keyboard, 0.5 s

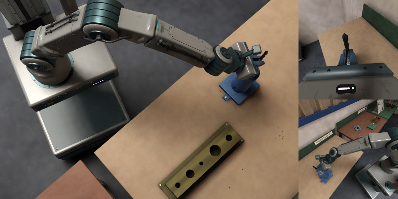R 373 1193 450, 74 63 23, 30 0 -95, 9. Camera 1478, 1 97 26, 100 -1 0

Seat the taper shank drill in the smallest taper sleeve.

> f28 k1 j1 x9
